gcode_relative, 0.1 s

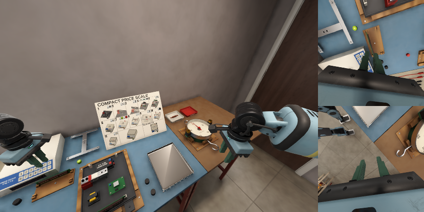R 388 -265 185, 0 1 -100, 100 1 0, 33. L 351 509 154, -1 0 -100, -100 -1 1, 14. Base. Camera 117 3 602, 84 3 -55, 3 -100 0

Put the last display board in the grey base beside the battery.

T1 G91 G1 X0.0 Y0.0 Z0.0 A0.0 B0.0 C0.0 S32.8
T2 G91 G1 X0.2 Y-0.5 Z-0.9 A0.0 B0.0 C3.0 S21.8
